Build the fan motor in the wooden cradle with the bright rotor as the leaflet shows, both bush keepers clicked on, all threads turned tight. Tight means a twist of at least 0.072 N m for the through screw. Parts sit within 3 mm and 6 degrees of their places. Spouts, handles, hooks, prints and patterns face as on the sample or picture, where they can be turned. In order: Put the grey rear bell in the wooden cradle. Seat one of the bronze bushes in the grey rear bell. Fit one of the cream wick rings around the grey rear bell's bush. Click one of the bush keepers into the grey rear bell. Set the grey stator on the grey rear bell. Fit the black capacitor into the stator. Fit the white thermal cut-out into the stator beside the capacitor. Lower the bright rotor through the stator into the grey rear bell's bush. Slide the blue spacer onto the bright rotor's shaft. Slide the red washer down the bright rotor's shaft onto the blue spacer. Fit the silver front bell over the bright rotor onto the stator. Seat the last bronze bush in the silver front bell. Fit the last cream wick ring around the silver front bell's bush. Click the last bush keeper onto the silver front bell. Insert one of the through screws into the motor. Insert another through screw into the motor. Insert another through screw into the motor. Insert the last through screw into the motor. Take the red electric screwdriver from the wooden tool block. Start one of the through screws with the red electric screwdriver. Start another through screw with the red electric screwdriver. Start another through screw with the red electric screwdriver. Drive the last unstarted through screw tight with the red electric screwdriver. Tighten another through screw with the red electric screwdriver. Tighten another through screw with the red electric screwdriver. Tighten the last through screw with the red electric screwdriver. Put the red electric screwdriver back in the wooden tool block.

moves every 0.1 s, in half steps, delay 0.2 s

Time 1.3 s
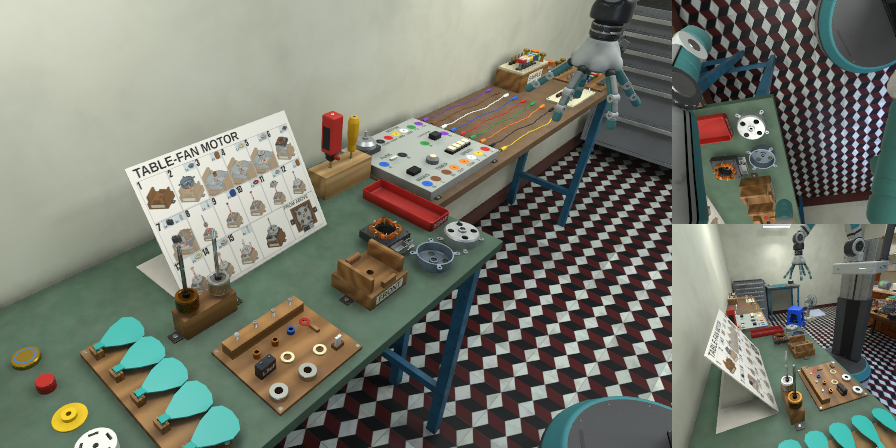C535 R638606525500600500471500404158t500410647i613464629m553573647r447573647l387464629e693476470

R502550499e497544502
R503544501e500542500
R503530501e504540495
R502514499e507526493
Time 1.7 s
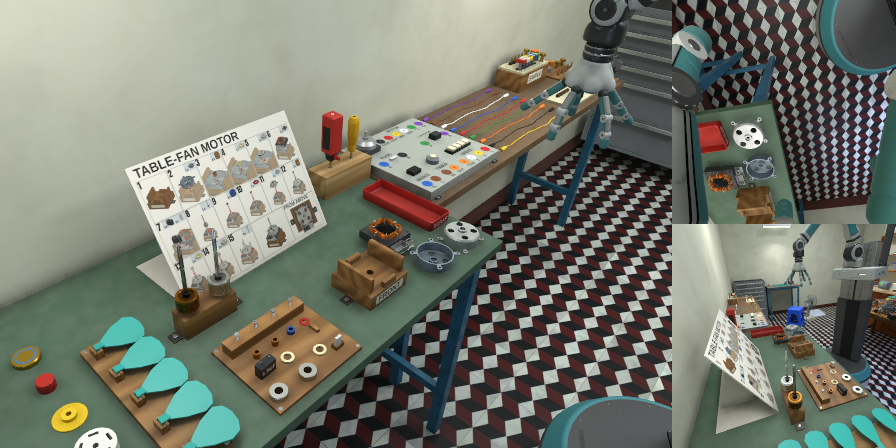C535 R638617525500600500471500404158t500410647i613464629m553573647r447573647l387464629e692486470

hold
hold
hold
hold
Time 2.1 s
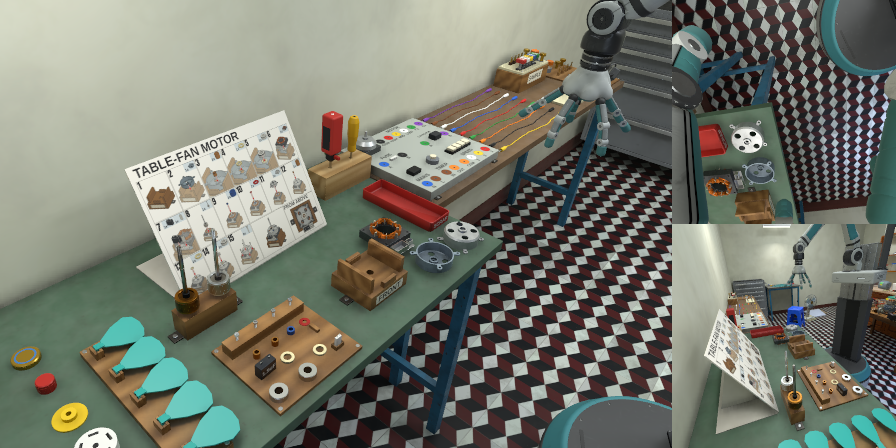C535 R638620525500600500471500404158t500410647i613464629m553573647r447573647l387464629e693492469

hold
B502503498
B507509493
B514517486
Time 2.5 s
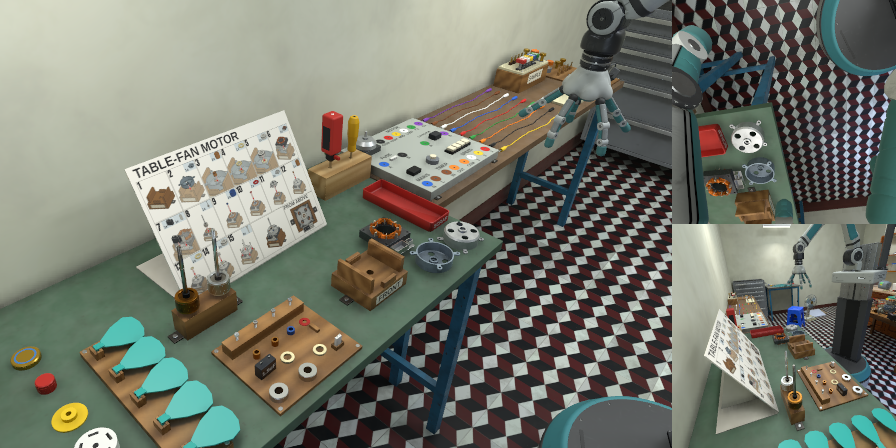C535 R638620525500600500471500404158t500410647i613464629m553573647r447573647l387464629e693492469

R498500497 B520525480
B525532475
B530538470
B535543465
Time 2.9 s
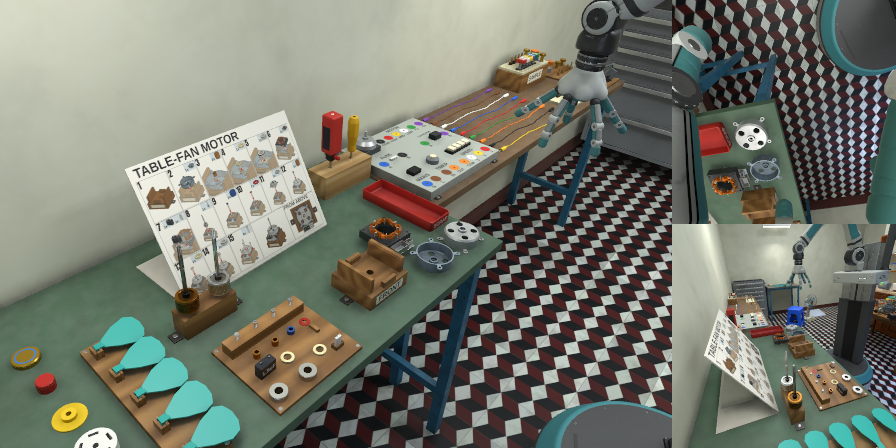C535 R634620524500600500466500406158t500410647i613464629m553573647r447573647l387464629e687492466

B539547461
B541550459
B543552457
B544553456
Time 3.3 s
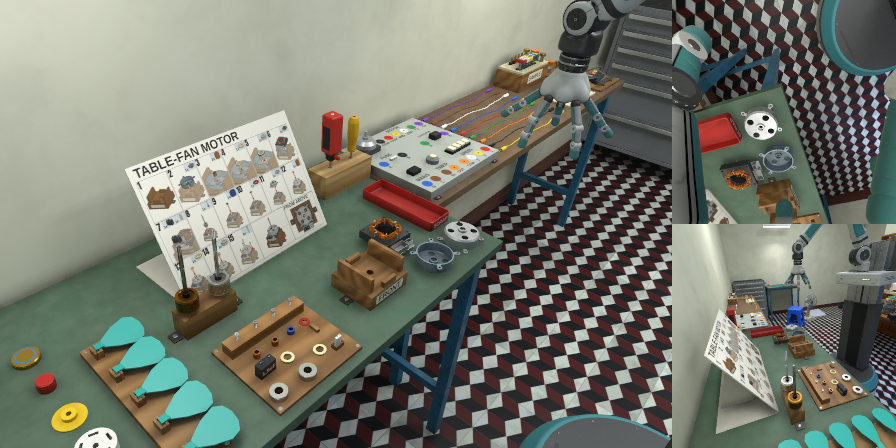C535 R622620520500600500457500410158t500410647i613464629m553573647r447573647l387464629e670492458

B544553456
B543552457
B541550459
B538547462
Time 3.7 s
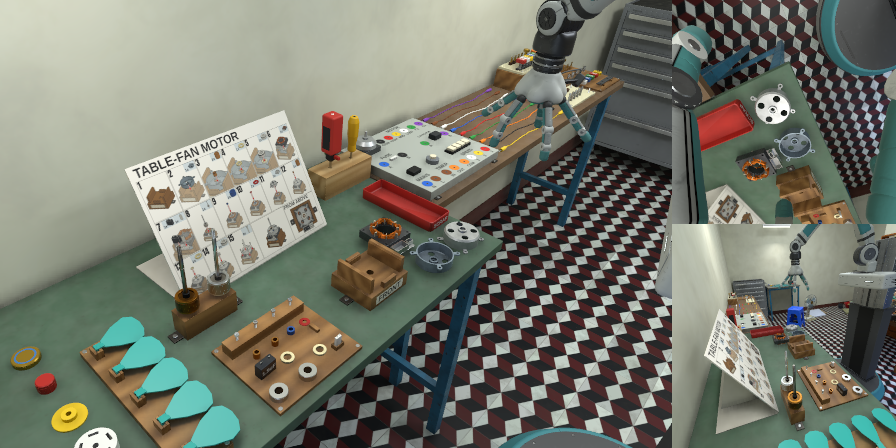C535 R608620518500600500445500416158t500410647i613464629m553573647r447573647l387464629e648492450

B535543466
B530537470
B525531474
B519525479
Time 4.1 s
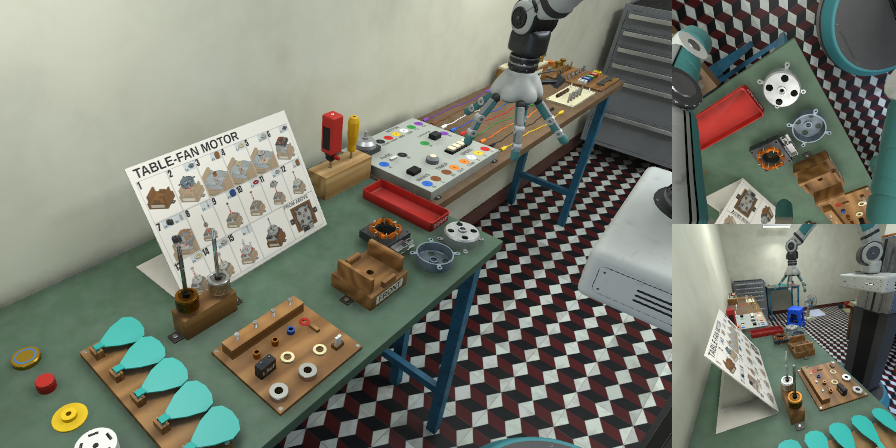C535 R596620517500600500436500423158t500410647i613464629m553573647r447573647l387464629e628492445

B514518486
B508510493
hold
hold
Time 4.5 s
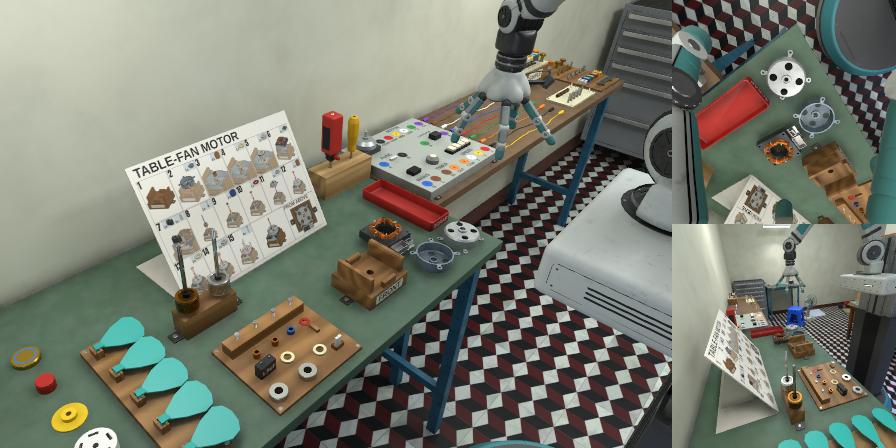C535 R590620518500600500432500427158t500410647i613464629m553573647r447573647l387464629e616492444

hold
hold
hold
R491520488t500503500m498498500r502498500
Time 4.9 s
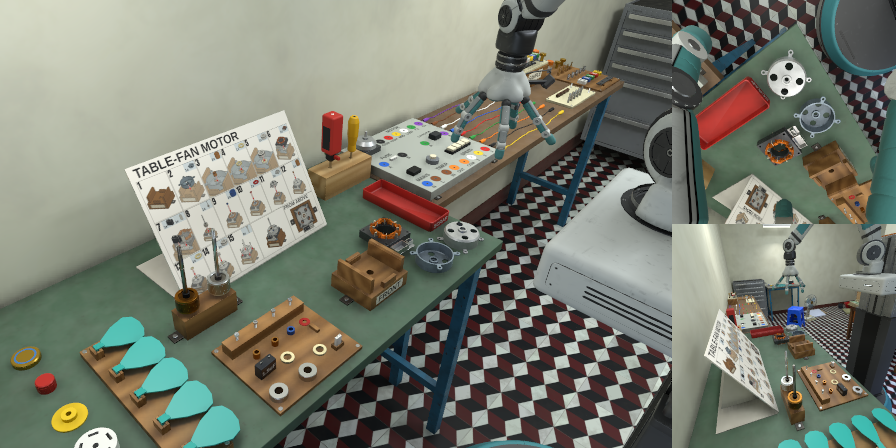C535 R591620518500600500432500427158t500410647i613464629m553573647r447573647l387464629e616492444

R482542475500502500500t500507500m496495500r504495500
R471564462500504500500t500510500m495492500r506492500
R464576455500506500500t500511500m494491500r506491500
R462584451500506500500t500509500m494491500r506491500
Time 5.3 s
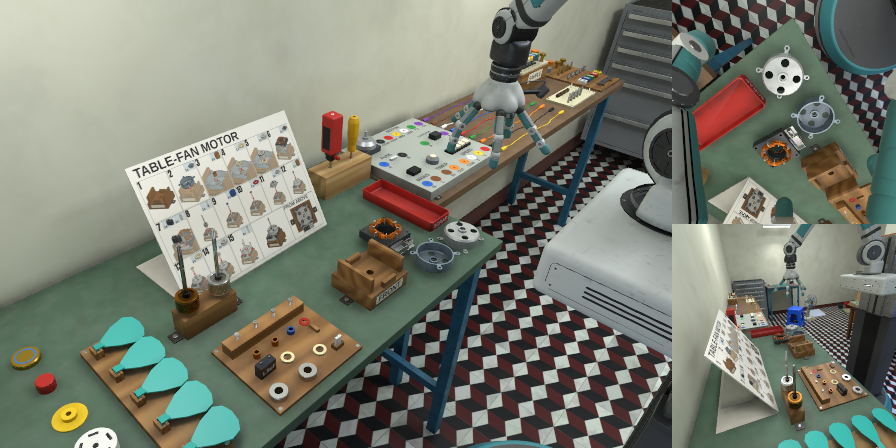C535 R588626515500600500431500427154t500415647i613464629m550569647r450569647l387464629e614493445

R462586451502504501500t500507500m493491500r506491500
R462586451502504501500t500505500m494491500r506491500
R463586450499506502500t500505500m494491500r506491500
R462584451499506502500t500506500m494491500r507491500
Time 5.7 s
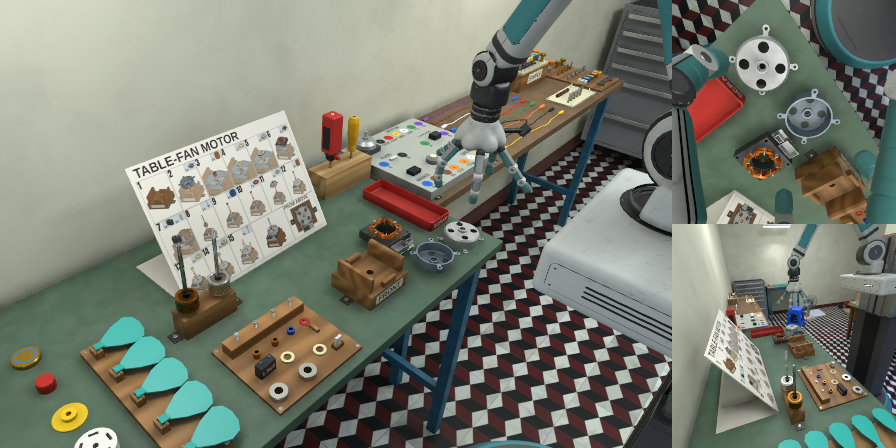C535 R579645504501600500429501430129t500426647i613464629m542558647r458558647l387464629e606497452

R464578455t500507500m497497500r503497500
R473562463502502501500t500508500m497497500r503497500
R481544473502502501500t500508500m498498500r502498500
R492522486t500501500m497496500r503496500
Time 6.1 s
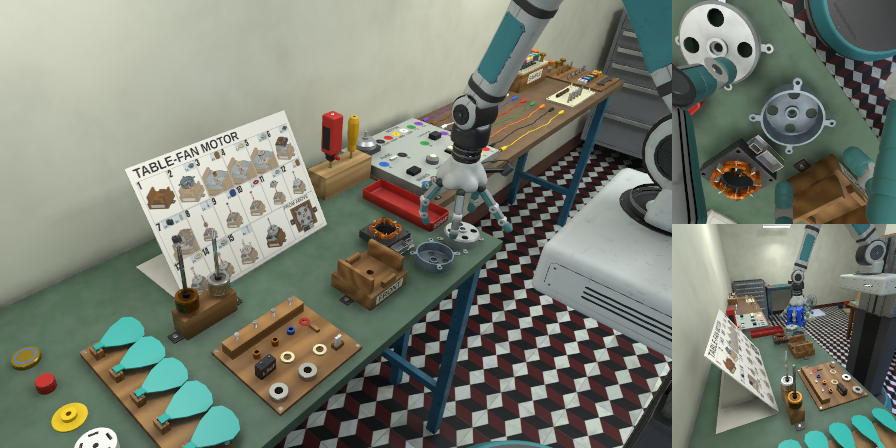C535 R570662495500600500426500432111t500434647i613464629m537550647r464550647l387464629e595506459

Rt500515499i497500502m489484498r511484498l503500502
R503498499t500499500i500499500m500499500r500499500l500499500
Rt500501500i501500499l499500499
Rt500500499m502504500r497504500
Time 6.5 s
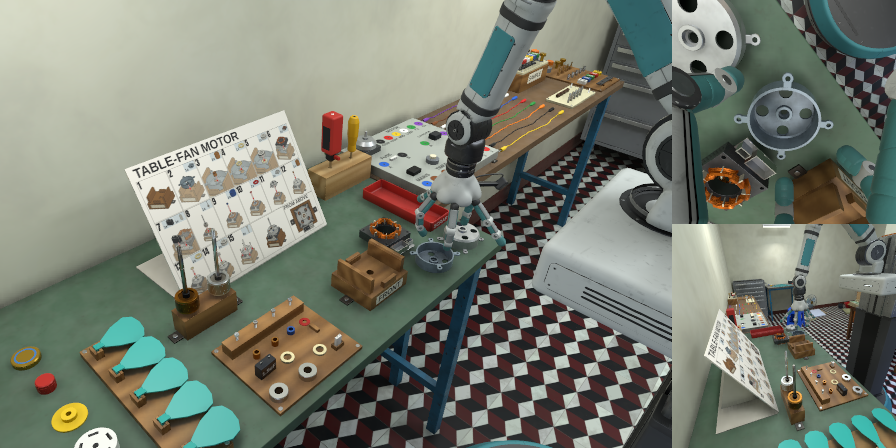C535 R569667492500600500426500433091t500444647i611464631m531542646r470542646l389464631e591510461

Rt500501500i501500499m502503500r498503500l499500499
Rt500499500m501502500r499502500
R504496500
hold
R503498499
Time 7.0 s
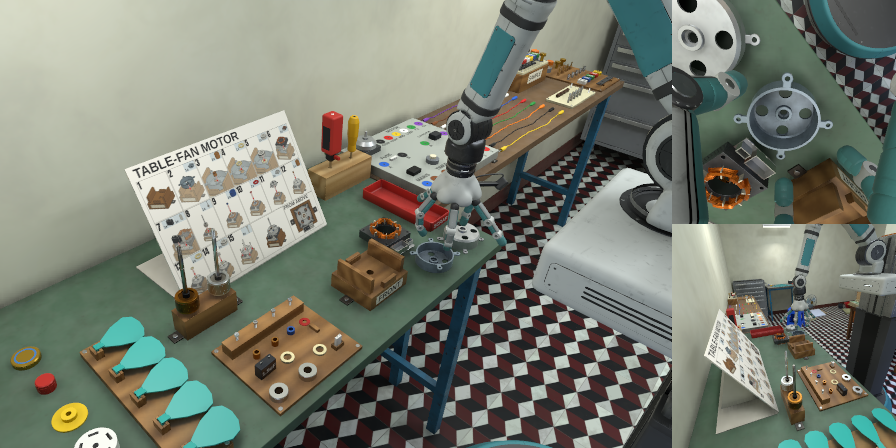C535 R569667492500600500426500433098t500443647i613464629m534546647r466546647l387464629e591509461

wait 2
Rt500488500i496501503m494492500r505492500l504501503
Ri484505512l516505512
Ri482506513l518506513
Ri479507513l521507513
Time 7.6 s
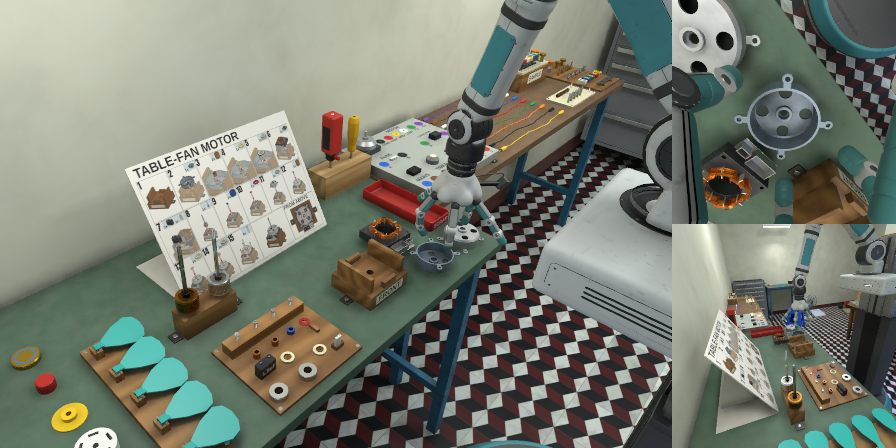C535 R569666492500600500426500433100t500435647i611464631m532544647r468544647l389464631e591509461

Ri478507511l522507511
Ri477507509l523507509
Ri477508507l523508507
Ri476508505l524508505
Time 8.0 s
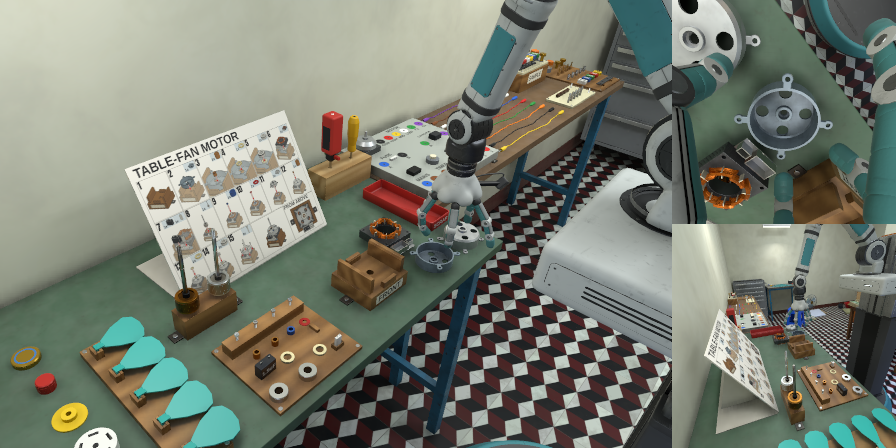C535 R569666492500600500426500433097t500429647i586472646m529540647r471540647l414472646e591509461

Ri476508503l524508503
Ri477507501l523507501
Ri479507500l521507500
Ri482506500l518506500
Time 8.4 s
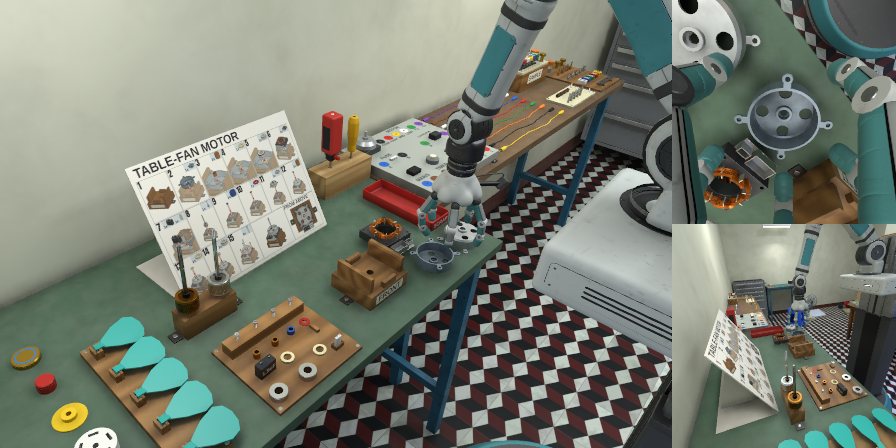C535 R569666492500600500426500433097t500429647i559481652m529540647r471540647l441481652e591509461

Ri499500497l501500497
Ri479507495l521507495
Ri485505499l515505499
Ri489504501l511504501
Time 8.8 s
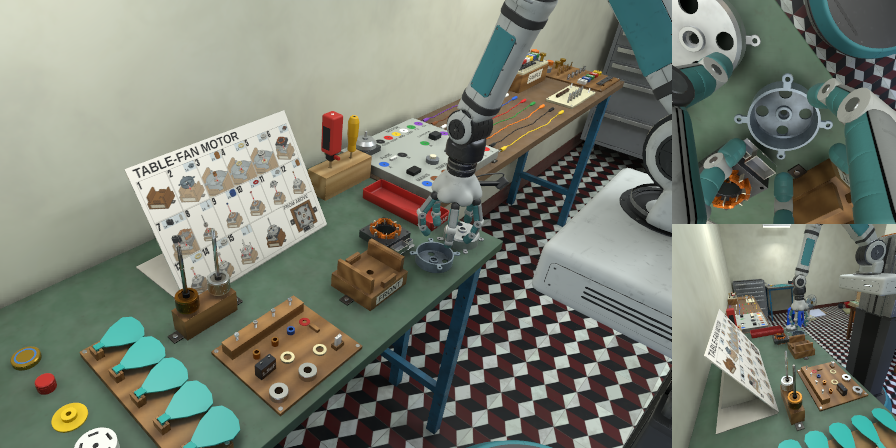C535 R569666492500600500426500433097t500429647i542486651m529540647r471540647l458486651e591509461

Ri489504500l511504500
Ri485505497l515505497
Ri484505496l516505496
Ri488504496l512504496
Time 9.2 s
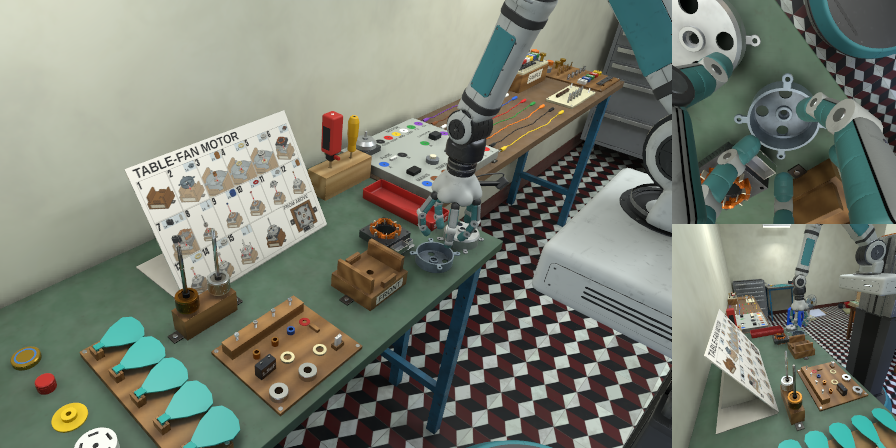C535 R569666492500600500426500433097t500429647i526492651m529540647r471540647l474492651e591509461

Ri494502498l506502498
hold
hold
R489516496500496500500t500499500
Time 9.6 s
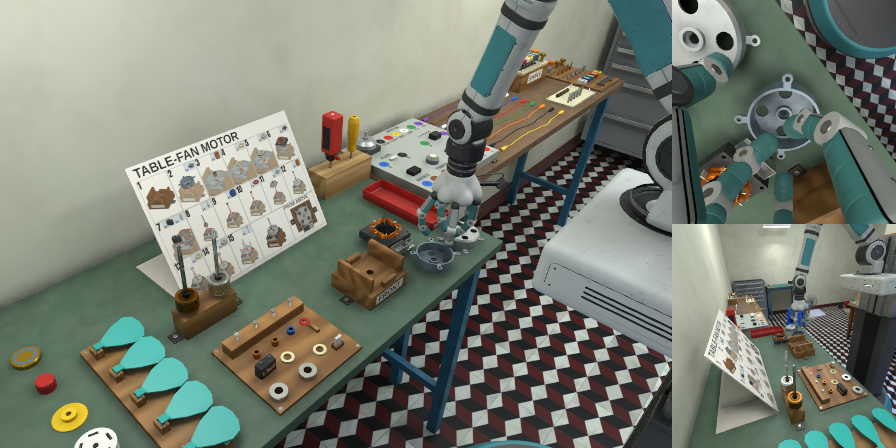C535 R569666492500600500426500433097t500429647i512496647m529540647r471540647l488496647e591509461

R476536490500492500500
R469550486500490500500
R468552488500488500500
R480550490
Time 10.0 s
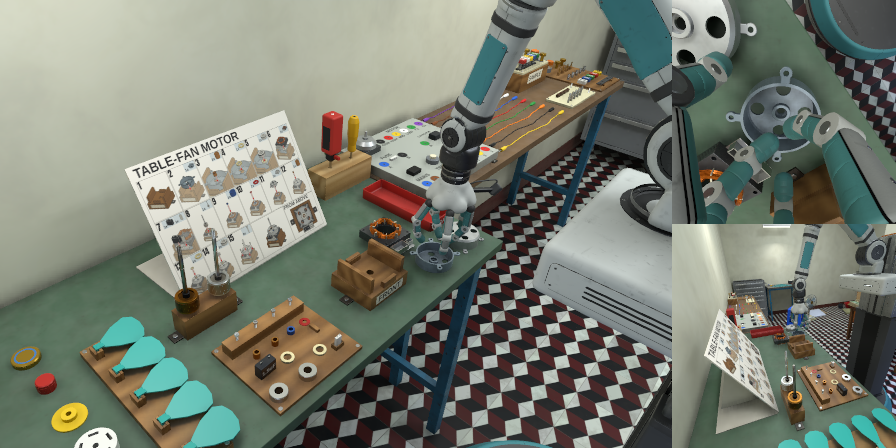C535 R565672491500600500428500430097t500428647i512496647m529540647r471540647l488496647e588512462

R493542496
R501524498
hold
hold
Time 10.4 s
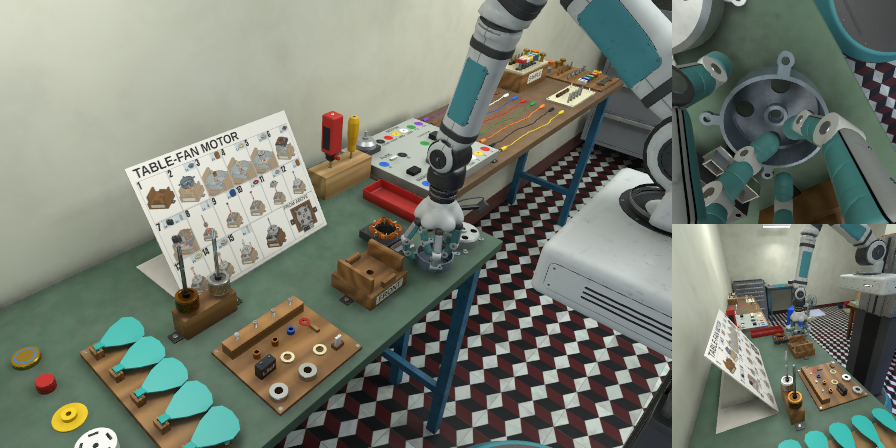C535 R561682489501600500432501427097t500428647i512496647m529540647r471540647l488496647e581521466

hold
Rt500514500m496494500r504495500
Rm497495501r504496501
Rt500513500m497495501r504496501
Rt500507499m496495500r504495500
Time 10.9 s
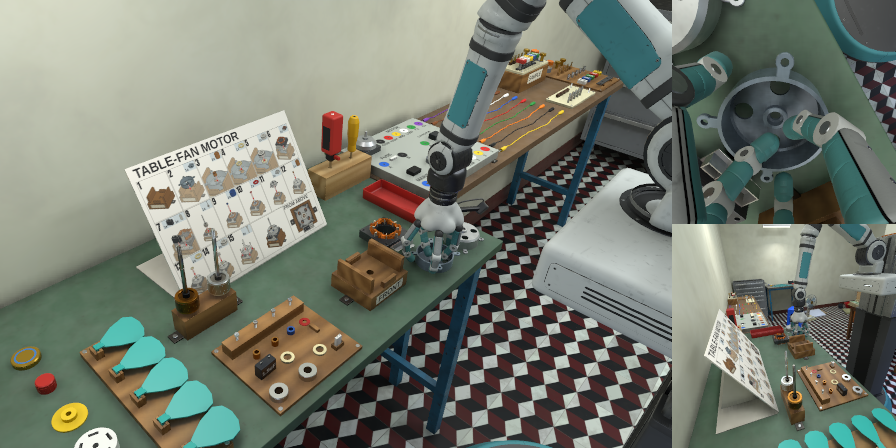C535 R561682489501600500431500427095t500430647i512496647m528539647r471539647l488496647e580522467

Rt500505499m496494499r504494499
Rt500505499m495494499r504494499
Rt500506499m495493498r504493499
Rt500508500
Rt500509500
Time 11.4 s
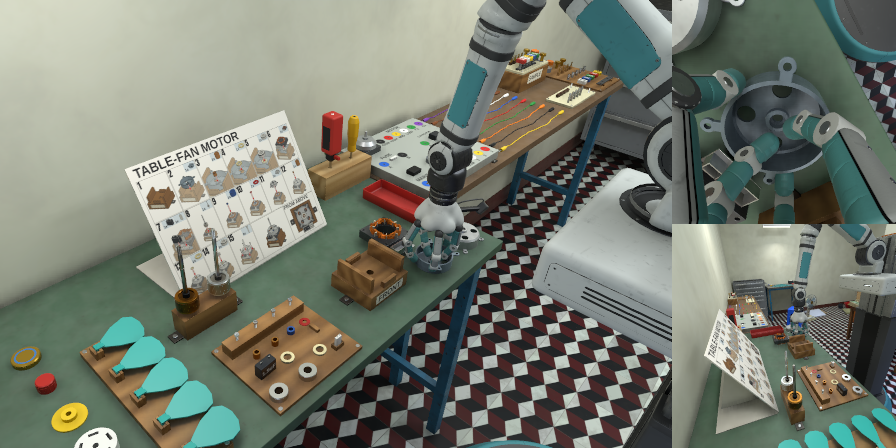C535 R561682489500600500431500427078t500441646i512496647m524533648r476534648l488496647e580522467

Rt500511500
Rt500512500m496495499
hold
R500494500
R500474500
R500452500
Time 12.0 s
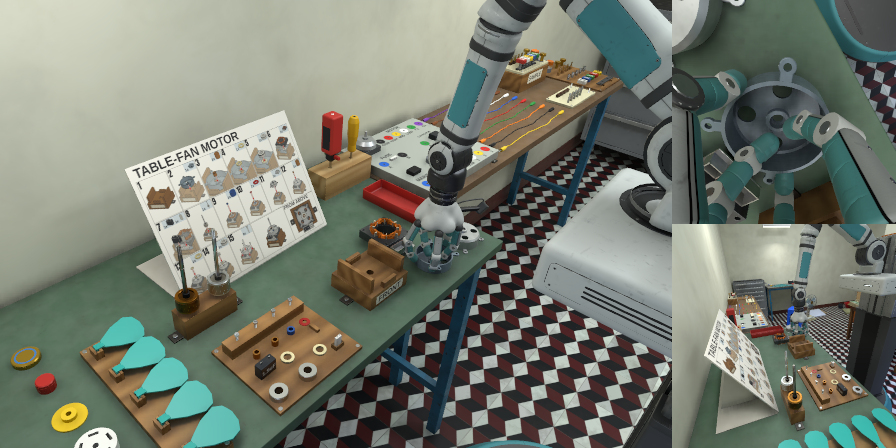C535 R561682489500600500431500427078t500443647i512496647m524534648r475534648l488496647e580522467

R491438495499506502500
R481436489500512500500
R479452488500522500500
R480470490500532500500
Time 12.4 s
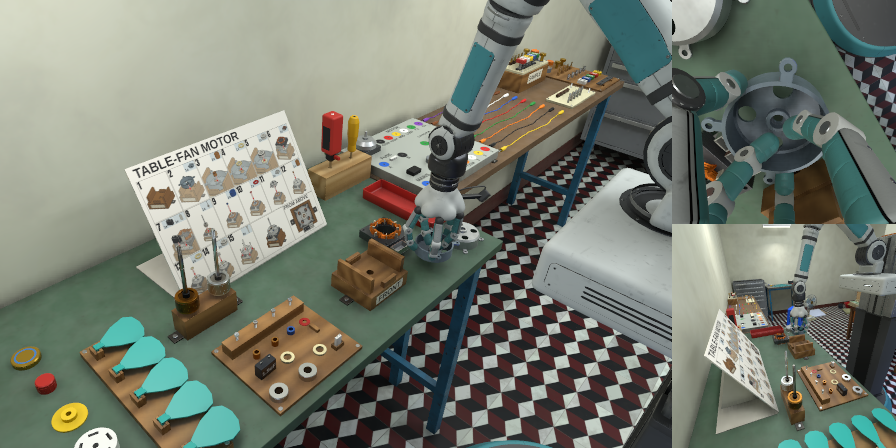C535 R560672489500600500429500429078t500443648i512496647m524534648r475535648l488496647e583515462

R479478492500536500500
R480478490500536500500
R478478489500536500500
R475478487499538502500
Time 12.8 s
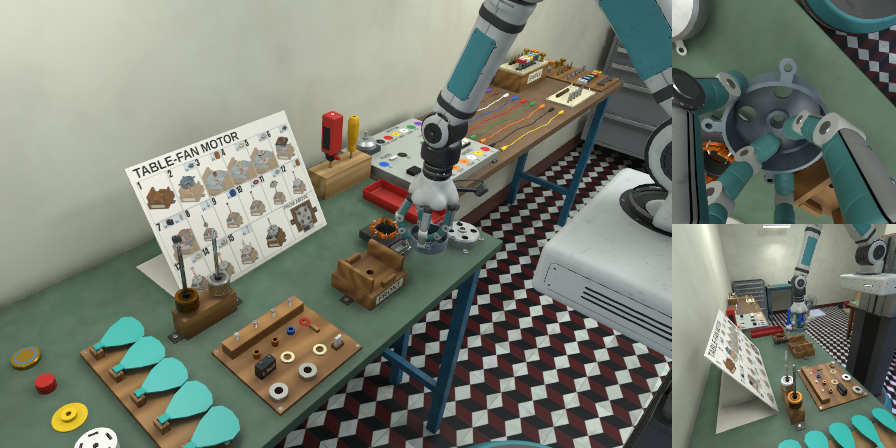C535 R555666486500600500415501447078t500443648i512496647m524534648r475535648l488496647e584510456

R475480487499538502500
R475482487500536500500
R473482486500536500500
R473484486500536500500
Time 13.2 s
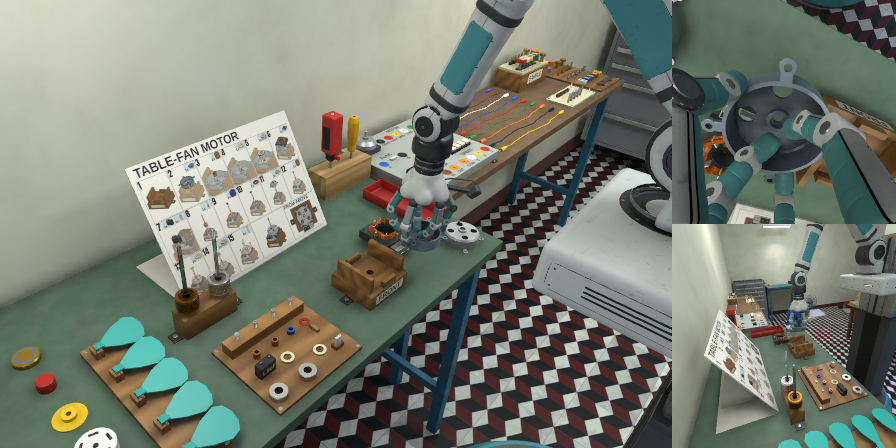C535 R549661484500600500404500473078t500443648i512496647m524534648r475535648l488496647e583508453

R475488487500536500500
R473490486500536500500
R470492487499536502500
R469494486499536502500
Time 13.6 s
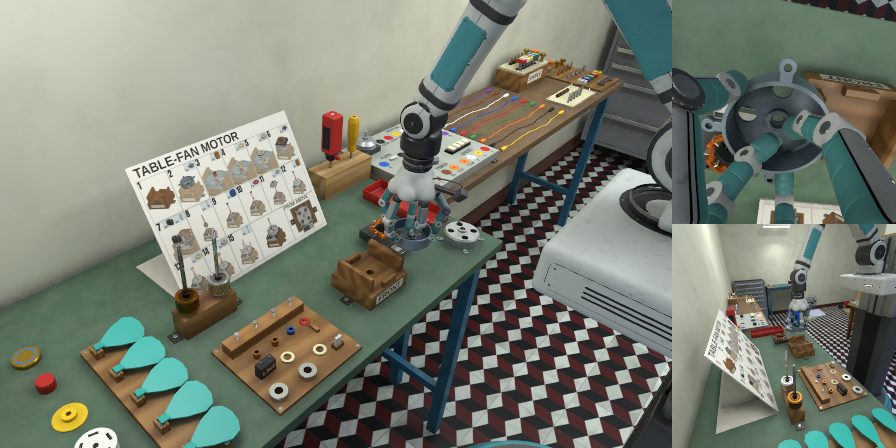C535 R543659481500600500400500500078t500443648i512496647m524534648r475535648l488496647e582507449

R470496484500536500500
R470498484500536500500
R472502485499536502500
R470504487499538502500
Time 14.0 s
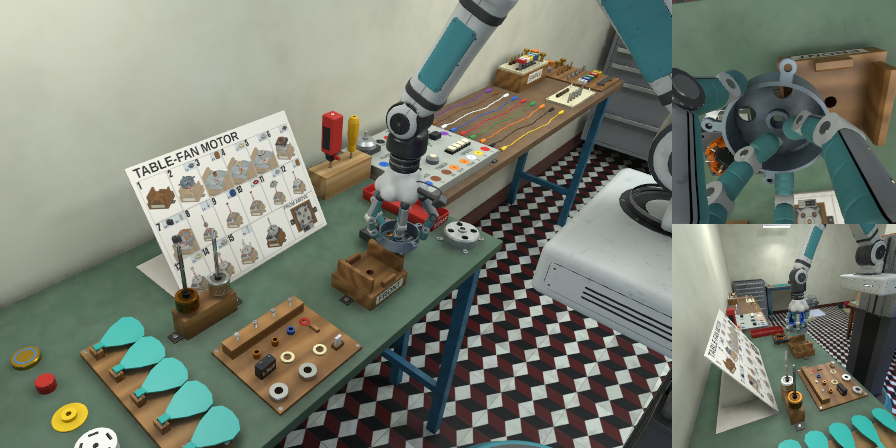C535 R536658478500600500404500527078t500443648i512496647m524534648r475535648l488496647e579508447

R472504488500538500500
R475504487500536500500
R478502489500534500500
R483502490500532500500
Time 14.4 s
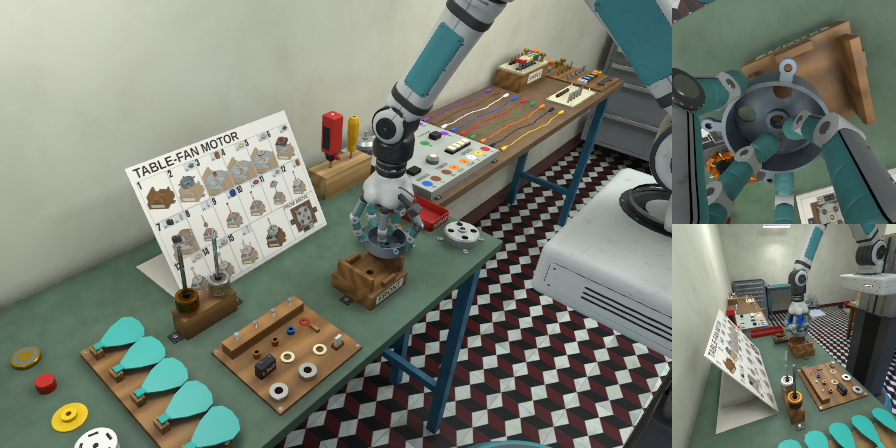C535 R529659475500600500415500552078t500443648i512496647m524534648r475535648l488496647e575510445

R482506491499522502500
R482510491499512502500
R490506494
hold
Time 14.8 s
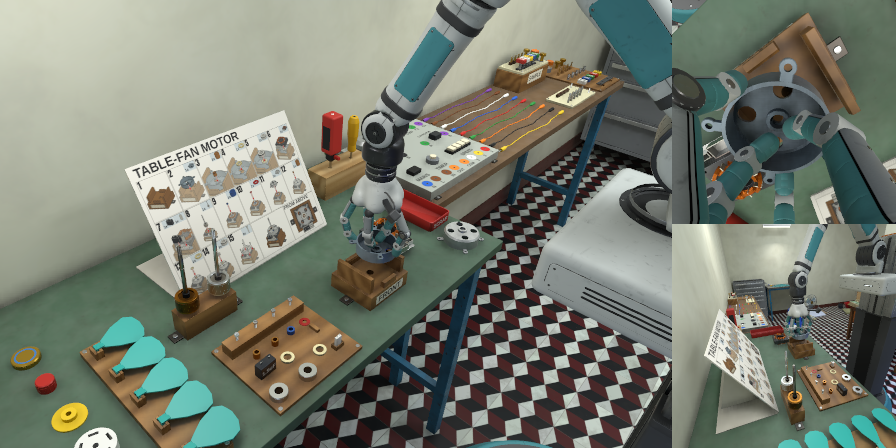C535 R524661473500600499427500568078t500443648i512496647m524534648r475535648l488496647e572512445

hold
hold
hold
R499512497
R499526495
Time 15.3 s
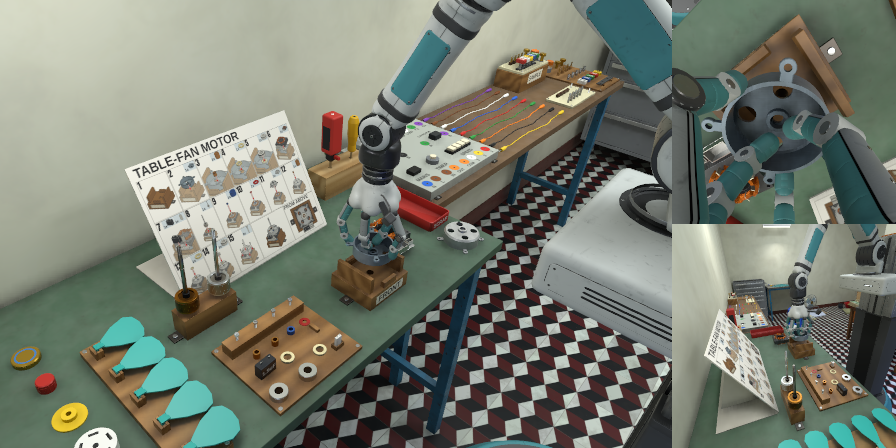C535 R523661472500600499428500569078t500443648i512496647m524534648r475535648l488496647e571513444

R499534495
R501530498
R503524499
R504520500
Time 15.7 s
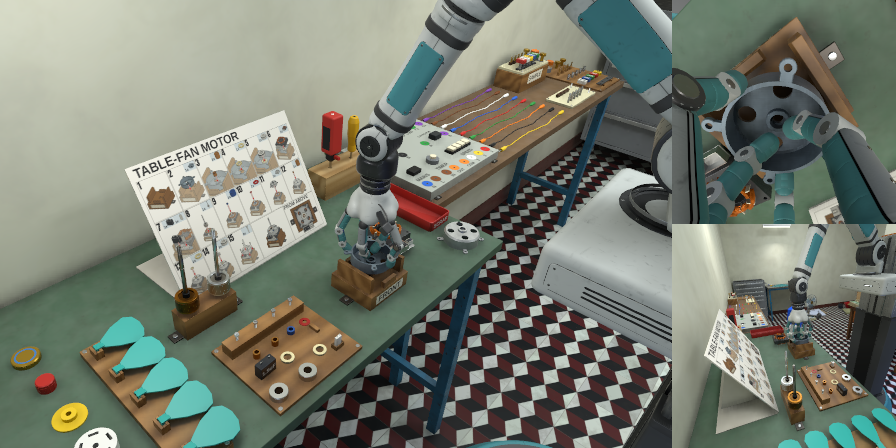C535 R523667471500600499427500569078t500443648i512496647m524534648r475535648l488496647e568516445

R503518499
R502514501
R503508499
hold
